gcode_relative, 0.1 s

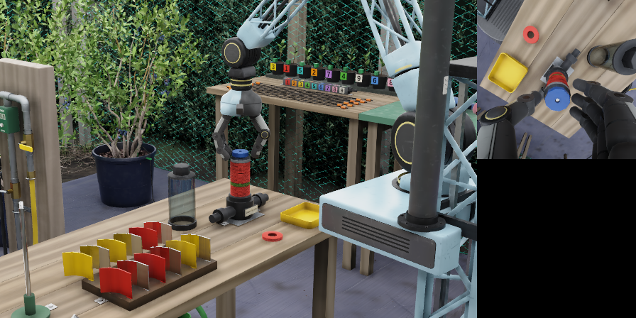R 662 16 202, -1 1 -100, 73 68 0, 56, tips 0 -40 176, 30 38 178, 0 39 178, -30 39 178. Camera -770 1302 745, 72 -64 -28, -66 -75 0

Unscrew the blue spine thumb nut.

G91 G1 X1.0 Y0.3 Z0.1 A-0.3 B0.4 C-10.3 S56.1
